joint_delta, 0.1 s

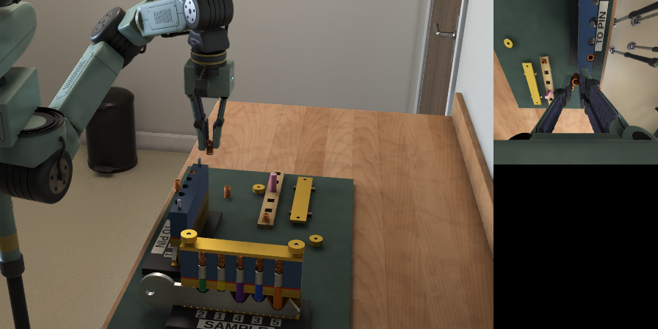R joints -71 118 54 113 50 107 41, 560 14 195, 1 1 -100, -99 15 -1, 11. Torso joints 569. Base. Camera 616 -1220 744, 1 90 -44, 100 0 2

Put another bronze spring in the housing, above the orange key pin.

R521516478540461477429497 B500500500
